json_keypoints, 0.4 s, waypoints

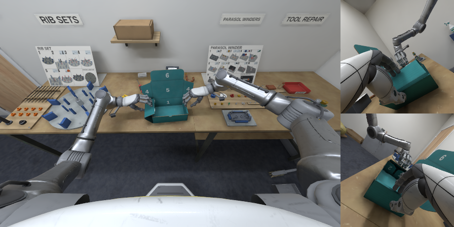R 632 -121 77, -2 36 -93, -6 93 36, 29, tips 15 28 134, 25 73 136, 7 73 134, -11 73 131. L 614 150 73, 10 -71 -70, -10 69 -72, 53, tips 13 -16 134, 25 -85 135, 7 -85 136, -12 -85 131. Base. Head 0 52. Camera 130 0 623, 62 0 -79, 0 -100 0
{"right": {"points": [634.4, -164.6, 189.0, 633.8, -144.0, 68.3, 630.8, -98.8, 85.8], "thumb": [14.9, 28.3, 134.0], "index": [24.7, 72.6, 135.5], "middle": [6.5, 73.3, 134.1], "ring": [-11.0, 73.1, 130.9]}, "left": {"points": [601.4, 234.7, 156.8, 609.9, 174.7, 47.0, 617.2, 124.5, 99.0], "thumb": [12.9, -16.3, 134.3], "index": [24.7, -85.1, 135.4], "middle": [6.6, -85.2, 135.9], "ring": [-11.8, -85.4, 131.4]}, "base": [0.0, 0.0, 0.000], "head": [0.001, 0.900]}

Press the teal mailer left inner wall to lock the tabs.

{"right": {"points": [634.1, -163.7, 183.1, 632.6, -144.7, 62.2, 629.7, -99.4, 79.0], "thumb": [14.7, 27.8, 134.3], "index": [24.7, 72.7, 135.5], "middle": [6.6, 72.0, 135.1], "ring": [-11.0, 73.5, 130.9]}, "left": {"points": [607.8, 199.3, 158.8, 614.4, 150.9, 42.1, 623.0, 91.3, 94.7], "thumb": [12.6, -12.2, 133.3], "index": [24.7, -87.6, 135.4], "middle": [6.6, -87.8, 134.9], "ring": [-11.8, -88.0, 131.5]}, "base": [0.0, 0.1, 0.001]}
